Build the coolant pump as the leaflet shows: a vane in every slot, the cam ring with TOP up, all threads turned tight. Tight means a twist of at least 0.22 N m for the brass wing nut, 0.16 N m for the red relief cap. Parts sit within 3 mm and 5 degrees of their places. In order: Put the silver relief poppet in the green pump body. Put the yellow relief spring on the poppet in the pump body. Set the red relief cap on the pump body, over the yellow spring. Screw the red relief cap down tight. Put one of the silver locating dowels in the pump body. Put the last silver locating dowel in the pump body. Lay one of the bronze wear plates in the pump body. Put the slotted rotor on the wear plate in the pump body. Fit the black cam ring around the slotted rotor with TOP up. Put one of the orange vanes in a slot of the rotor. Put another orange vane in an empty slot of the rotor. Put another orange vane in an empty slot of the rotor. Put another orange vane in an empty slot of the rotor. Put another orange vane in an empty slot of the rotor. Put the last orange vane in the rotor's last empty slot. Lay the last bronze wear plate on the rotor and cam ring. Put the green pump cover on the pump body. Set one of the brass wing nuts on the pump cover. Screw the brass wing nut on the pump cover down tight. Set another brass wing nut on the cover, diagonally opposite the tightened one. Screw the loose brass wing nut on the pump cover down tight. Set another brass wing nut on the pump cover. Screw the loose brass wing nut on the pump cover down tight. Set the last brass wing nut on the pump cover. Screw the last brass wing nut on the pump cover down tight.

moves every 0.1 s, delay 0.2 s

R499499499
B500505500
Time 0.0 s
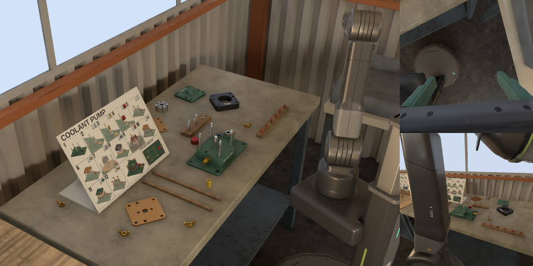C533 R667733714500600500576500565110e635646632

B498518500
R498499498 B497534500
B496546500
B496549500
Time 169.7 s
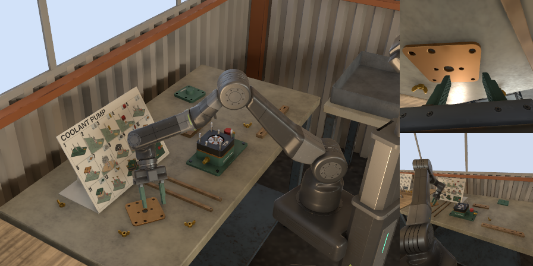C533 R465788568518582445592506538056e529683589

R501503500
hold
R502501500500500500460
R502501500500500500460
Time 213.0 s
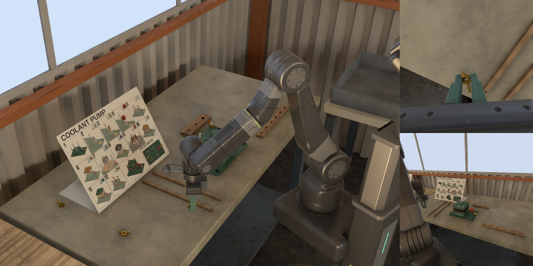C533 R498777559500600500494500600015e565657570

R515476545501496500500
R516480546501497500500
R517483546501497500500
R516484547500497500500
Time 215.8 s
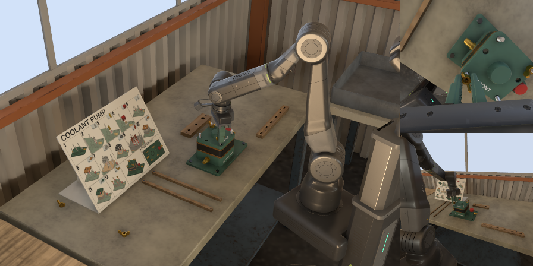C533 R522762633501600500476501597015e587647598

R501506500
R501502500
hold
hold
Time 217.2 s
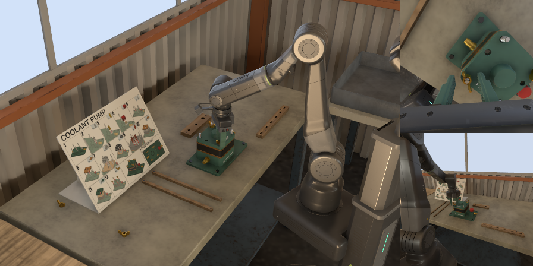C533 R523764632500600500476500597040e585648598

R520499494
R516500489
R507500484
R498500481500500500500
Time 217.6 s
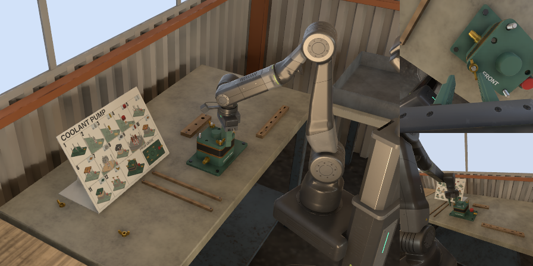C533 R528762630500600500476500597040e592646596

R489500483
R481500488
R478500497
R478500505
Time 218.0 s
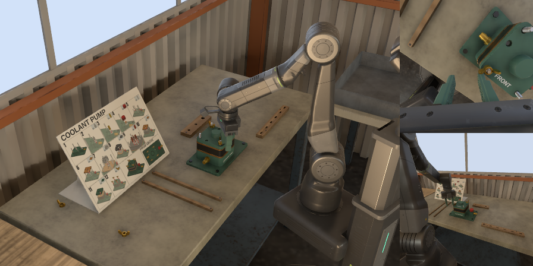C533 R526762623500600500476500597040e593646594

R485500512
R494500517
R503500518
R513500517
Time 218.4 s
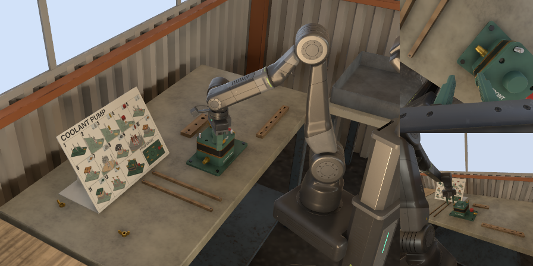C533 R519763625500600500476500597039e586647596

R520500512
R524500504
R523500496
R517499488
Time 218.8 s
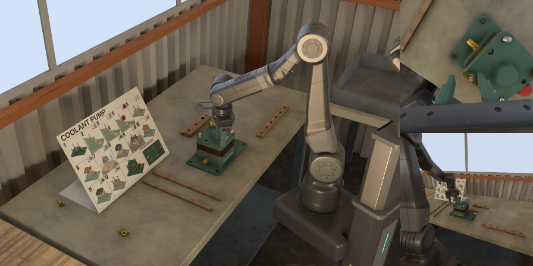C533 R524763631500600500476500597040e587647597

R507500484
R498500482
R489500483
R481500488
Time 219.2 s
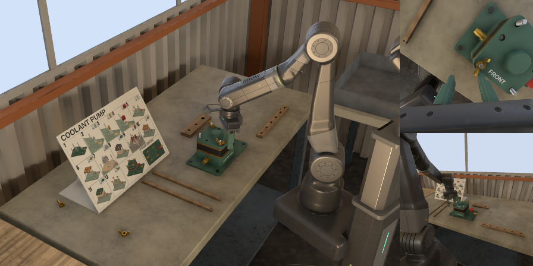C533 R529763626500600500476500597040e594646595

R478500496
R478500504
R484500512
R493500517
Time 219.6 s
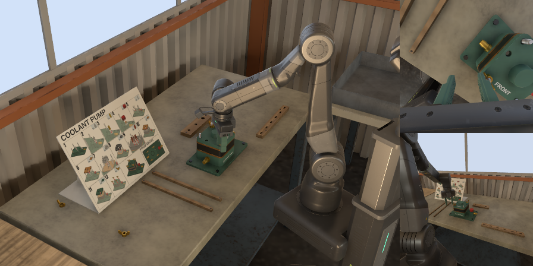C533 R522763623500600500476500597040e589646595

R503499518
R513500517
R520500512
R524500505
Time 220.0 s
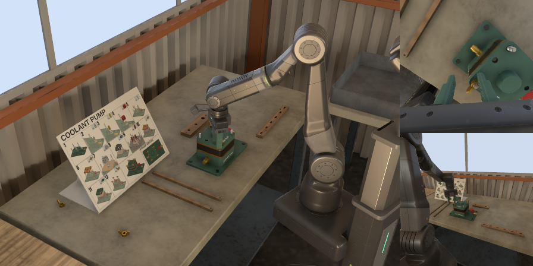C533 R520763629500600500476500597039e585647597

R523499496
R517499488
R508500483
R498500482
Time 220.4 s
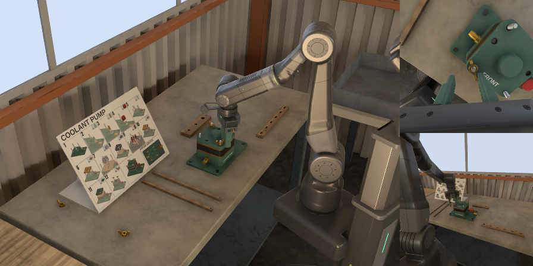C533 R528763630499600500476500597040e591646596

R488500484
R481500488
R478500496
R478500504
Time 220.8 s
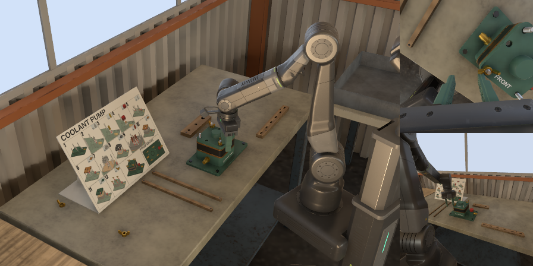C533 R526763623500600500476500597040e592646594

R485500512
R494500517
R504500518
R513500517
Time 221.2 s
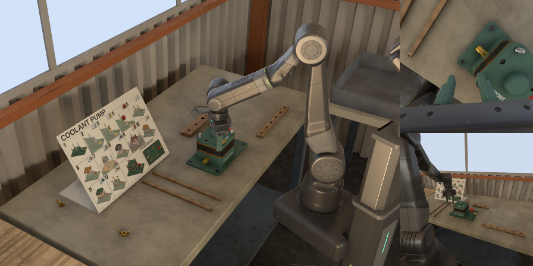C533 R519763625500600500476500597039e586647596

R520500512
R524500505
R523499496
R517499488
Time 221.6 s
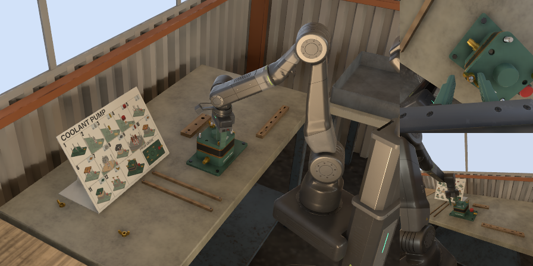C533 R524764631500600500476500597040e587647597

R507500483
R498500481
R489500484
R481500489
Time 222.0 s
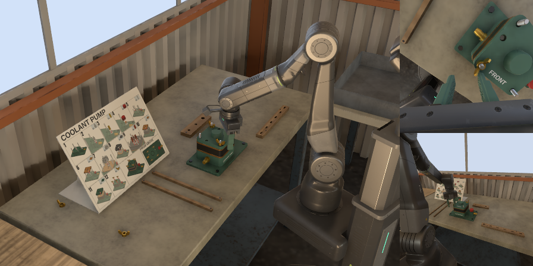C533 R529764626500600500476500597040e593646595

R478500496
R478500504
R485500512
R494500517
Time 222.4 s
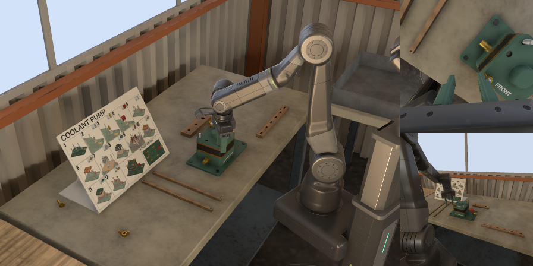C533 R522764623500600500476500597040e589646595

R503500518
R512500517
R520500512
R525499505
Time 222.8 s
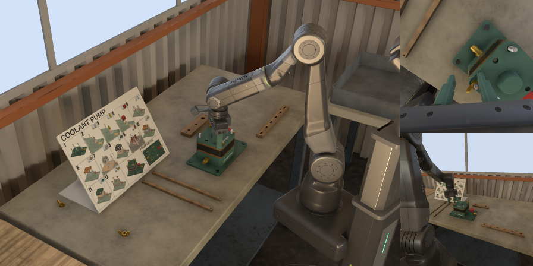C533 R520764629500600500476500597039e585648597

R523500501
R515500499
hold
hold
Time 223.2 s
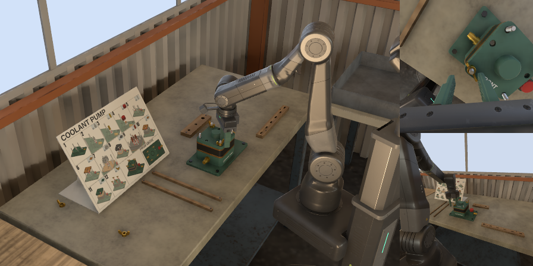C533 R527764631499600500476500597040e590646597

hold
R497502500
R491504503
R488505504
R489504504
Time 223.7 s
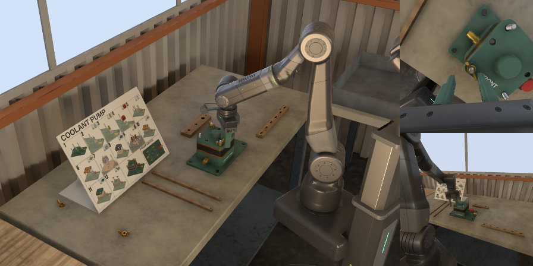C533 R526764631500600500476500597040e590646597

R494502503
hold
hold
R501500500500500500460
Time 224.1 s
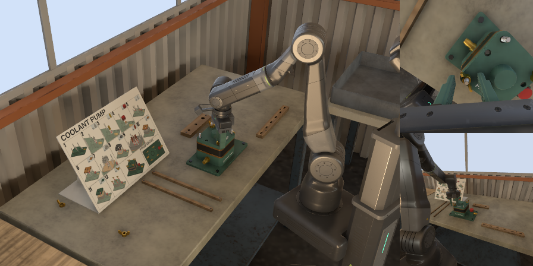C533 R522766633500600500476500597040e585648598

hold
hold
hold
hold
hold
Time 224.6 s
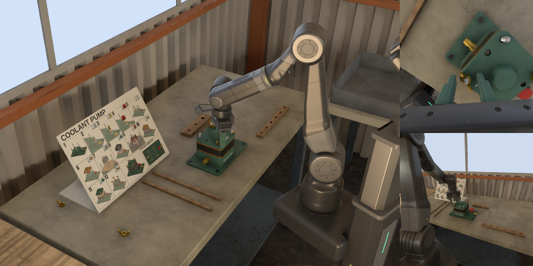C533 R522766633500600500476500597025e584648599

R501499500500503500500
R501499500500519500500
R501499500500538500500
R501499500500547500500
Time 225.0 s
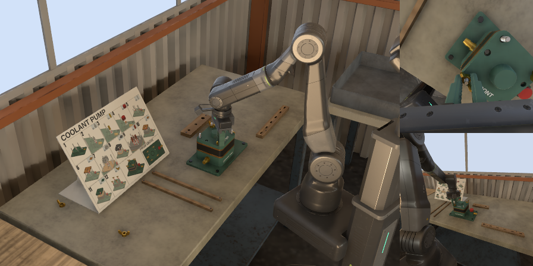C533 R523766633500600500477500597015e584648599

R501499500500548500500
R501499500500548500500
R501499500500549500500
R501499500500549500500
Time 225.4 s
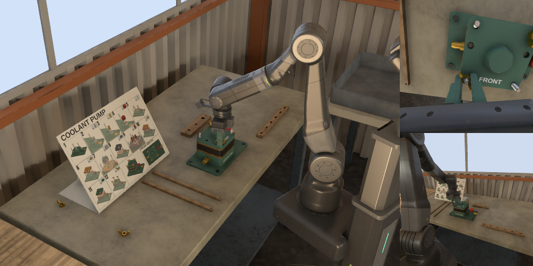C533 R522766633500600500537500593015e584648599

R501499500500546500500
R501499500500530500500
R501499500500513500500
hold
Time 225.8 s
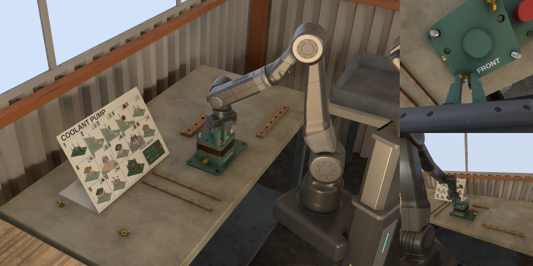C533 R522766633500600500587500549015e584648599

hold
hold
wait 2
R501498499
hold
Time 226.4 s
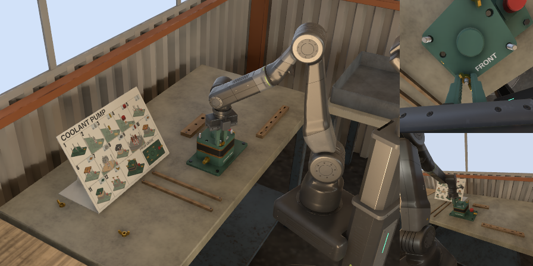C533 R522766633500600500592500540015e584648599

hold
R501498500500502500515
hold
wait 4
R501493499
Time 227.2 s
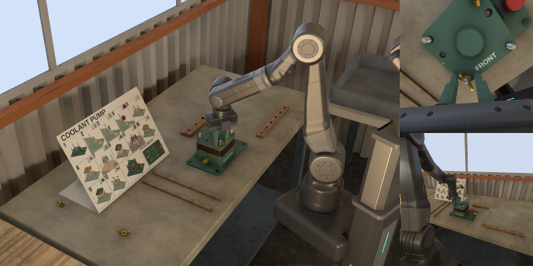C533 R522766633500600500592500539030e585648598

R501482499
R494476492500497501500
R482478478500493500500
R472485466500490500500
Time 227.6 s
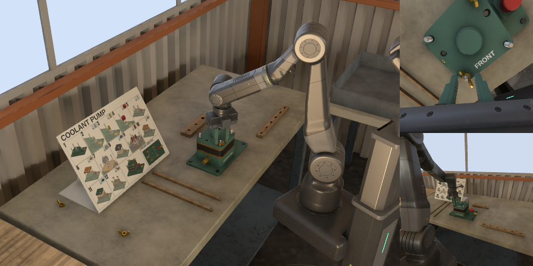C533 R522762633500600500592500539030e587647598

R467491461500488500500
R466495460500487500500
R465498460500487500500
R465500460500488500500
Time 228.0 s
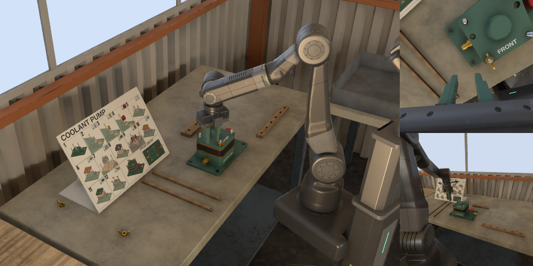C533 R512755620500600500586500551030e586647594

R466501459499488500500
R466502459499488501500
R466503460499488501500
R466504460500488500500
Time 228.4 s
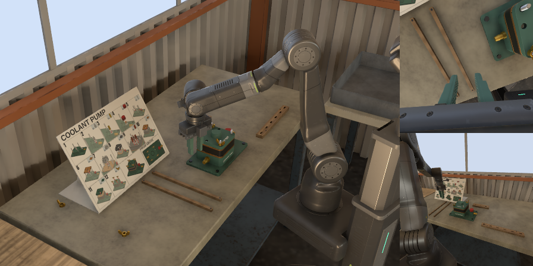C533 R497755603500600501575499566030e576650589

R466505460500488500500
R466507461499487501500
R467508461499487501500
R466508461499488501500
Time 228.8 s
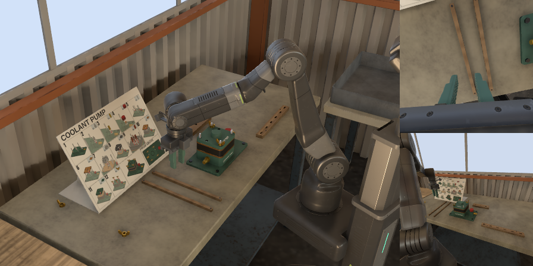C533 R482757585500600501562499578030e564656582

R466510460500488500500
R467512461500488500500
R468514462500488501500
R468515463499488501500
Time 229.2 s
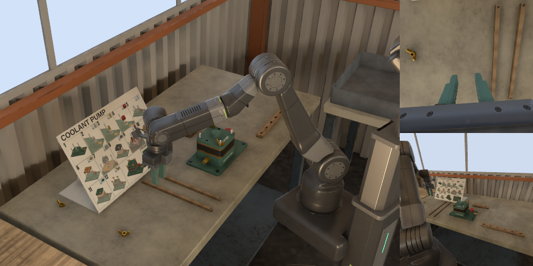C533 R467761568500600501547499588030e551664574

R468518463499488500500
R469523464500488500500
R472527466500488501500
R478527473499489501500
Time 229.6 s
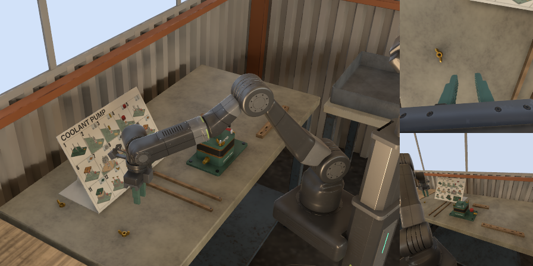C533 R453768551500600500530500595030e539677565

R486524483499492501500
R493516492500495501500
R498506497
hold
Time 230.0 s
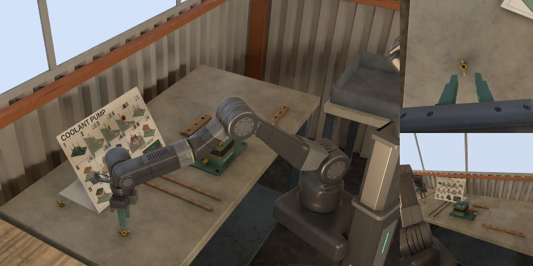C533 R443779539500600500515500599030e530691557

hold
hold
R500508501
R500516501
R501520501
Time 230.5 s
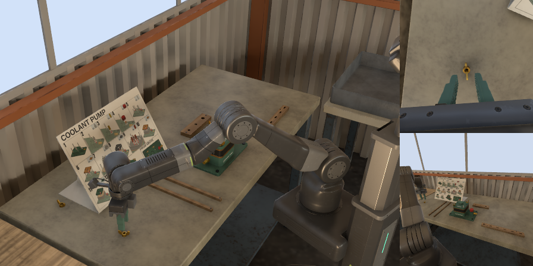C533 R442781539500600500513500599030e529692556

R501517501
R501514500
R501512500
R501507500
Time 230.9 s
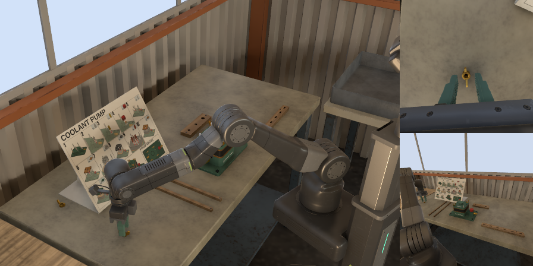C533 R442789539500600501513500599030e527695556

hold
hold
R501499501500500500470
hold
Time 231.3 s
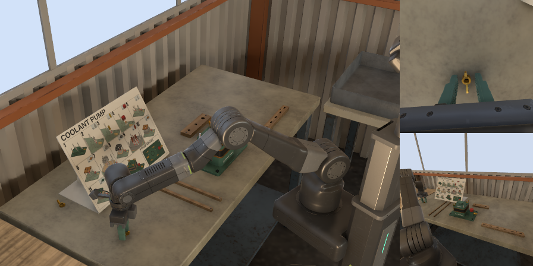C533 R442792539500600500513500599030e526697555

hold
R501499500
hold
hold
R502497501
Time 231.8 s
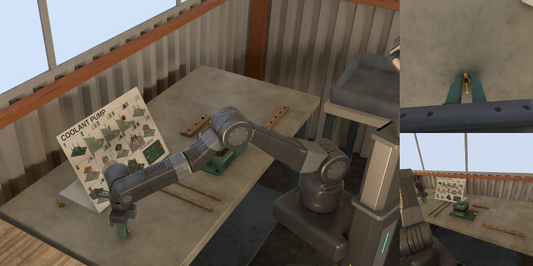C533 R442792539500600501513499599015e526697555

R504487505
R507475511500498500500
R514466522500497500500
R520463532500496500500
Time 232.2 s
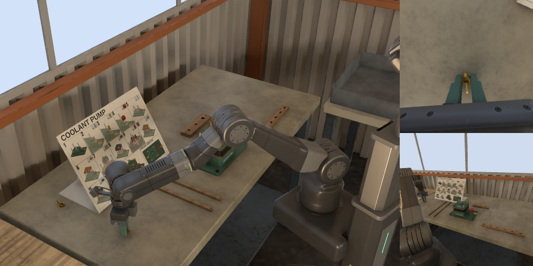C533 R443789540500600501513500599014e527695556

R524466539500495500500
R525472542500495499500
R526477544500496499500
R527479545500496500500
